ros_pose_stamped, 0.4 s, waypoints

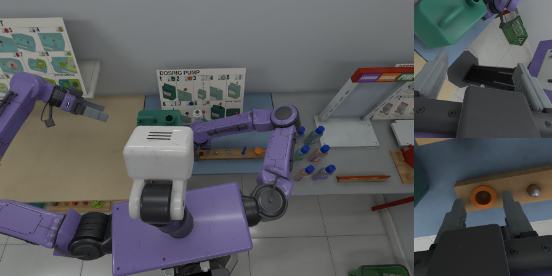R 412 -103 55, 0 0 -100, -15 -99 0, 54. L 470 230 410, -14 -73 -67, -75 -36 55, 94. Base. Camera -22 -57 1096, 43 -8 -90, -18 -98 0
right_pose: {position: {x: 0.4122, y: -0.1027, z: 0.0549}, orientation: {x: 0.997, y: -0.074, z: -0.002, w: 0.000}}
right_gripper: {position: 0.0540}
left_pose: {position: {x: 0.4696, y: 0.2303, z: 0.4105}, orientation: {x: 0.818, y: -0.407, z: 0.109, w: 0.391}}
left_gripper: {position: 0.0940}
base: {forward: 0.0000, left: 0.0000, turn_left: 0.000}

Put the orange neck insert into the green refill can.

right_pose: {position: {x: 0.4117, y: -0.1025, z: 0.0364}, orientation: {x: 0.997, y: -0.074, z: 0.003, w: 0.000}}
left_pose: {position: {x: 0.4696, y: 0.2299, z: 0.4105}, orientation: {x: 0.818, y: -0.407, z: 0.109, w: 0.391}}
